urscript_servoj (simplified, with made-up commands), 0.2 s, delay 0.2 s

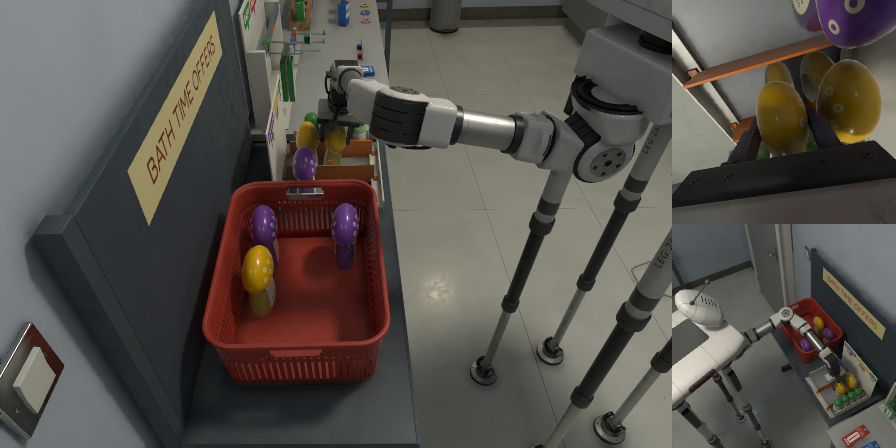R joints 13 103 105 91 83 58 -172, 556 -526 109, 3 -30 -95, 94 -32 13, 60. Torso joints 656. Base. Camera 909 552 839, -22 -70 -68, -95 33 -2
servoj([0.2189, 1.7973, 1.8367, 1.5915, 1.4428, 1.0178, -3.0090])
rq_move(117)
set_torso([0.656])
set_base([0.000, 0.000, 0.0000])

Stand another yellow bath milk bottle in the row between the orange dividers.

servoj([0.2183, 1.8030, 1.8322, 1.5935, 1.4380, 1.0229, -3.0097])
rq_move(84)
